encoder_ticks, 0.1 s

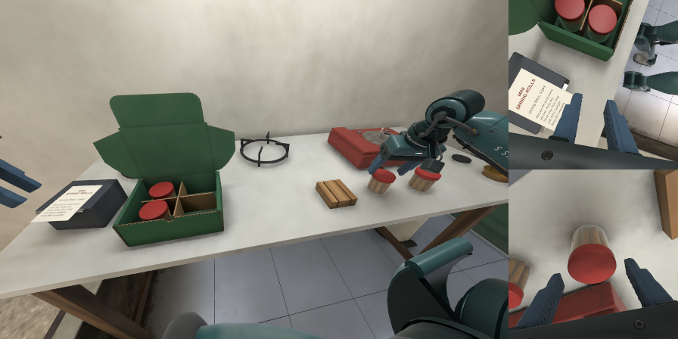R joints 137 102 -116 110 -102 95 -149, 367 -534 80, 31 -14 -94, 39 92 0, 75. L joints 106 62 -81 95 -61 99 -50, 439 273 178, -1 -38 -92, -100 0 1, 28. Torso joints 250. Base. Head -19 36. Camera 112 -29 374, 77 -27 -58, -33 -94 0
3611,3209,723,3305,882,3133,352,75,3258,2759,1122,3128,1354,3173,1483,28,250,0,0,2048,1829,2453

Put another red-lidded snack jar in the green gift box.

3583,3210,698,3296,868,3077,351,75,3258,2759,1122,3128,1354,3172,1482,28,250,0,0,2048,1829,2453
